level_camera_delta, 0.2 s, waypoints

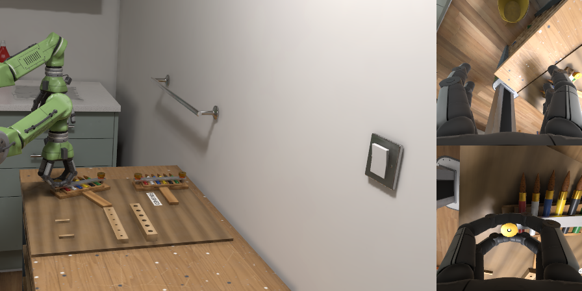R -449 661 1691, 0 100 0, 76 0 65, 0, tips 18 -4 131, 18 4 131, -18 4 131, -18 -4 131. L -543 511 1970, 0 100 0, 90 0 -44, 126, tips 18 74 147, 18 -74 147, -18 -74 147, -18 74 147. Base. Camera 701, 3 27 96, 100 -9 0

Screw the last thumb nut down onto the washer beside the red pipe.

R500500500500500500500t500495499i500503498m500503498r500496498 L500500500 B500500500
